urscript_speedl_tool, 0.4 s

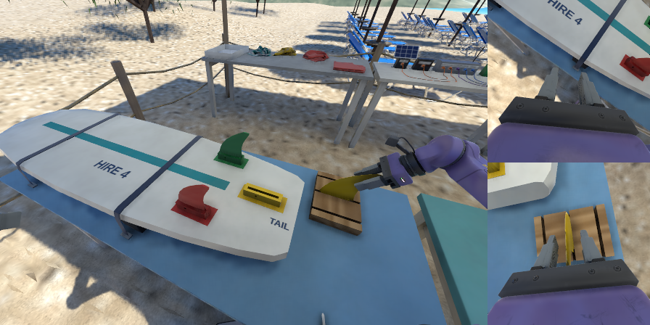R 385 438 391, -59 77 25, 39 0 92, 45. L -445 290 163, -3 77 64, 100 0 5, 40. Base. Head -7 42. Camera 578, 0 67 74, 100 0 0

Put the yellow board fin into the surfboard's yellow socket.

speedl(in_tool([0.000, 0.000, 0.000, 0.00, 0.00, 0.00]), a=5) # right
rq_move(242) # right
speedl(in_tool([0.000, 0.000, 0.000, 0.00, 0.00, 0.00]), a=5) # left
rq_move(146) # left
set_base([0.000, 0.000, 0.000])
set_head([0.00, 0.00])
